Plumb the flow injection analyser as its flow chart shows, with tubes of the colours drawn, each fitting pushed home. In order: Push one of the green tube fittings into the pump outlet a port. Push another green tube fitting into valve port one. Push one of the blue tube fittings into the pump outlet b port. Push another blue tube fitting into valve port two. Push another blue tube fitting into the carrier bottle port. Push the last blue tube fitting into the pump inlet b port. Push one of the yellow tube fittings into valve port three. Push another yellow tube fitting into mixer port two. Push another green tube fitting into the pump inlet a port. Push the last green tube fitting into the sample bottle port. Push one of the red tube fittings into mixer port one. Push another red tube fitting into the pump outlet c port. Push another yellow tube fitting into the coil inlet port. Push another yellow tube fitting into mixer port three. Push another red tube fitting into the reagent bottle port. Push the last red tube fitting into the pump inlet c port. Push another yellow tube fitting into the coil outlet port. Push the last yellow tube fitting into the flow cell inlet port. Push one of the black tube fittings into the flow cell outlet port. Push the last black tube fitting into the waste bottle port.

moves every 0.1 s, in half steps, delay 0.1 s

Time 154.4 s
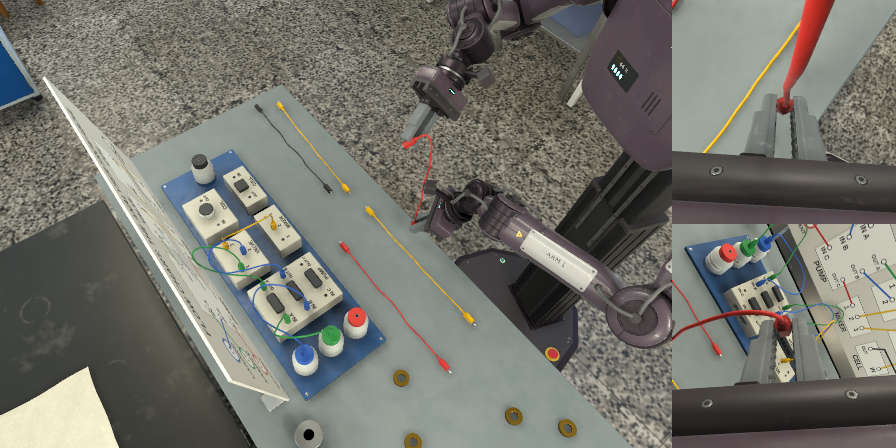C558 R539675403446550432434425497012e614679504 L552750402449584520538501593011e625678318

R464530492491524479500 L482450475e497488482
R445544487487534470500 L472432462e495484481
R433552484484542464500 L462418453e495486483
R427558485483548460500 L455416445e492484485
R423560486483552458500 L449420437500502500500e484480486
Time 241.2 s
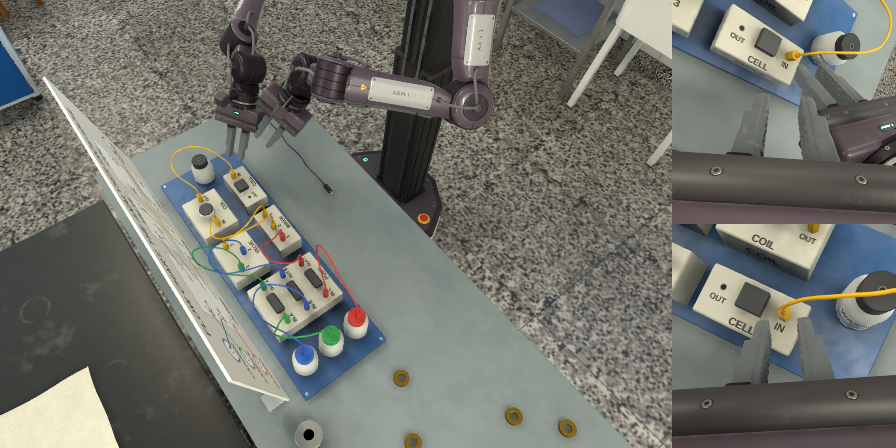C558 R443731443477583448409500540021e461680558 L462716442447584493423455545024e572680434

R499384531 L491522581537468504500
R493424560502506500500 L492526576540470500500e493526548
R495460594502512498500 L491542570541470491500e482524550
R485504624504514499500 L488532565539468492500e478524552
R477520631502514500500 L492528564541468491500e485524557
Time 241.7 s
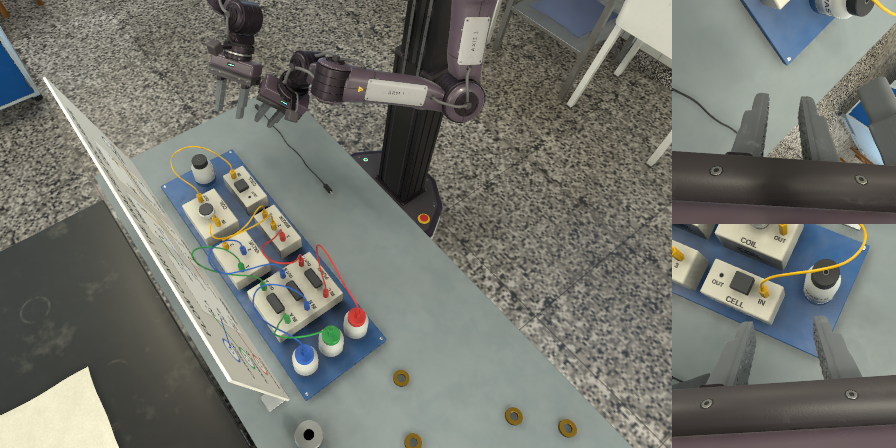C558 R441712460475582449410501544046e465683567 L460723462446583510416445500024e572688448

R477524631502514500500 L492526564541468493500e492524576
R478522627502514500500 L492526562542470495500e497524596
R480520625502512500500 L496528561542470495500e501518607
R480518625502512500500 L496530561542470495500e501510609
R478518627502512500500 L495530558542470497500e501502607
